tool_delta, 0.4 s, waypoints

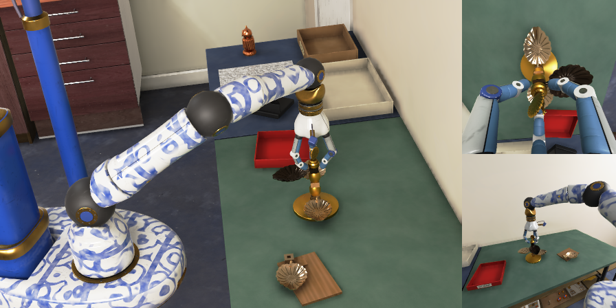R 106 1011 1533, 0 100 0, -84 0 55, 36, tips 0 -26 146, 23 13 146, -22 13 146. Base. Camera 1159, -6 53 84, 99 10 0

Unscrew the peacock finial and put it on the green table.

R500500500500500601499t500500500i499500500m500500500 B500500500
